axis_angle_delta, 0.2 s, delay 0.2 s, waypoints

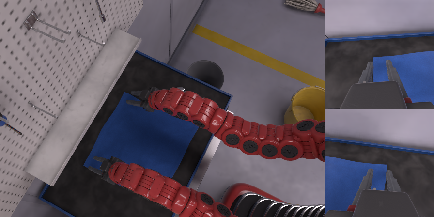R 816 -139 44, 73 3 -68, 4 -100 1, 28. L 811 143 47, 73 4 -68, 5 -100 0, 28. Camera 494 224 1313, 15 -28 -95, -89 -46 0

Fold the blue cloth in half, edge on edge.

right position: 2.4 0.1 -3.0; rotation: 0.16 -0.99 0.03 3.3
left position: 2.2 -0.2 -3.0; rotation: -0.08 -1.00 -0.03 2.8
